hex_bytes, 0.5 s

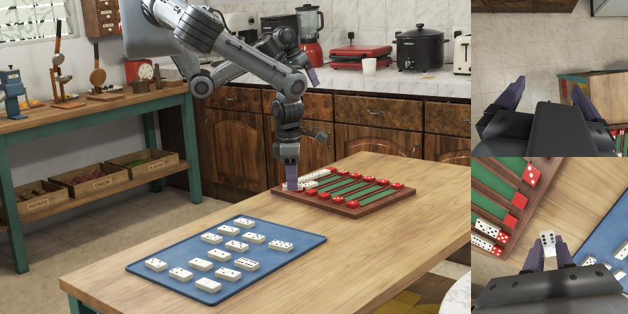R 113 527 1595, 1 100 4, -13 5 -99, 26. L 248 377 2356, 39 91 14, 49 -7 -87, 94. Base. Camera 1434, -2 27 96, 100 8 0

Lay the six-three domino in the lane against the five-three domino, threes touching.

9B53F584D8607D43C3FEE800800800800800800000800800800
